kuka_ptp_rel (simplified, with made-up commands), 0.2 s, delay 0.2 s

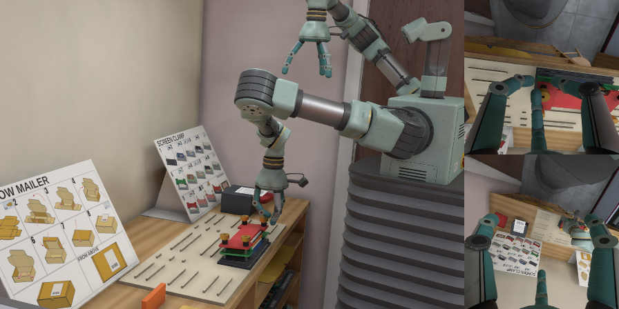R joints 131 9 -80 78 -108 145 113, 380 -1 512, 0 0 -100, 0 100 0, 142, tips 0 -82 147, 71 41 147, -71 41 147. L joints 111 40 -130 127 -112 70 -156, 386 200 95, 0 0 -100, -78 63 0, 24, tips 0 26 146, 22 -9 146, 1 -10 137. Torso joints 412. Base. Camera -283 1517 577, 51 -84 -20, -85 -53 6

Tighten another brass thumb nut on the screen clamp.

R: PTP_REL {A1 0.02, A2 -0.11, A3 -0.05, A4 -0.13, A5 -0.01, A6 0.01, A7 -0.05}
L: PTP_REL {A1 -1.16, A2 1.28, A3 2.50, A4 -1.15, A5 0.18, A6 2.41, A7 15.56}
L: GRIP(52.4)
L: SET_index({index_x 1.2, index_y -1.0, index_z -0.3})
L: SET_middle({middle_x -9.0, middle_y -1.7, middle_z 0.3})
